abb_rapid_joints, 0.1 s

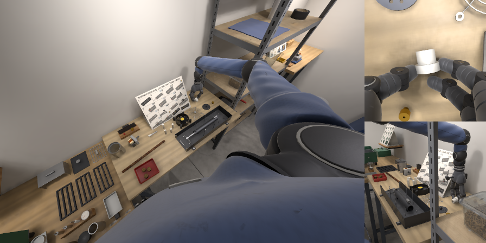R joints 69 43 -89 57 -71 -6 12, 876 -516 868, -1 0 -100, -2 100 0, 21, tips 0 -22 175, 15 28 178, -15 14 174. Torso joints 922. Base. Head -24 55. Camera 125 -38 1726, 52 -23 -82, -41 -91 0
MoveAbsJ [69.4,42.9,-88.9,57.3,-71.3,-6.0,12.3], vmax, fine, tool0;
g_MoveTo 20.5;
Set_thumb [0.0,-22.1,175.3];
Set_index [15.2,28.0,178.2];
Set_middle [-15.2,13.8,174.4];
Set_torso [921.5];
Set_base [0.0,0.0,0.0];
Set_head [-23.9,54.8];

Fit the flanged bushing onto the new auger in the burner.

MoveAbsJ [69.8,43.2,-88.7,58.1,-71.8,-6.1,12.7], vmax, fine, tool0;
g_MoveTo 6.6;
Set_thumb [0.0,-17.1,173.7];
Set_index [15.2,16.5,175.7];
Set_middle [-15.2,17.3,175.9];
